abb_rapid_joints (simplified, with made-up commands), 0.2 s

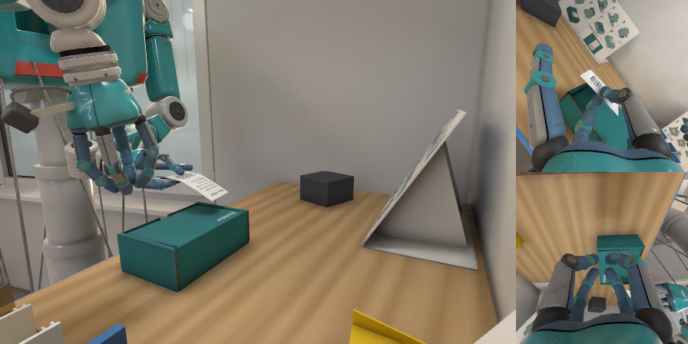R joints 60 37 -70 81 79 -70 -84, 490 -140 969, -1 21 -98, -72 67 15, 17, tips 0 -15 123, 16 0 123, 0 15 123, -16 0 123. L joints 17 0 -81 76 -59 -108 -74, 344 74 921, 87 46 -17, 15 8 99, 0, tips 0 5 123, 83 0 118, 0 -5 123, -86 0 117. Torso joints 623. Base. Camera 851 -371 1057, -55 81 -20, 83 55 -2
T_ROB_R: MoveAbsJ [60.3,37.2,-70.0,80.9,79.1,-69.8,-84.0], v10, fine, tool0;
T_ROB_R: g_MoveTo 17.2;
T_ROB_R: Set_thumb [0.0,-15.4,122.9];
T_ROB_R: Set_index [15.6,0.0,122.8];
T_ROB_R: Set_middle [0.0,15.2,122.9];
T_ROB_R: Set_ring [-15.8,0.0,122.9];
T_ROB_L: MoveAbsJ [17.2,-0.3,-81.4,75.7,-59.0,-108.1,-74.2], v10, fine, tool0;
T_ROB_L: g_MoveTo 0.0;
T_ROB_L: Set_thumb [0.0,5.4,123.3];
T_ROB_L: Set_index [82.6,0.0,118.5];
T_ROB_L: Set_middle [0.0,-4.5,123.5];
T_ROB_L: Set_ring [-86.1,0.0,116.8];
Set_torso [622.7];
Set_base [0.0,0.0,0.0];

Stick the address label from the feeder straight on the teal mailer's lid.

T_ROB_R: MoveAbsJ [61.2,34.7,-70.3,79.4,79.1,-70.4,-85.2], v50, fine, tool0;
T_ROB_R: g_MoveTo 17.8;
T_ROB_R: Set_thumb [0.0,-15.3,122.9];
T_ROB_R: Set_index [16.3,0.0,122.9];
T_ROB_R: Set_middle [0.0,16.1,122.9];
T_ROB_R: Set_ring [-16.1,0.0,123.0];
T_ROB_L: MoveAbsJ [17.3,-0.5,-81.5,75.7,-59.0,-108.0,-74.3], v80, fine, tool0;
T_ROB_L: g_MoveTo 0.3;
T_ROB_L: Set_thumb [0.0,0.0,121.1];
T_ROB_L: Set_index [82.9,0.0,118.0];
T_ROB_L: Set_middle [0.0,3.3,119.5];
T_ROB_L: Set_ring [-87.9,0.0,115.4];
Set_base [5.3,1.5,-1.9];
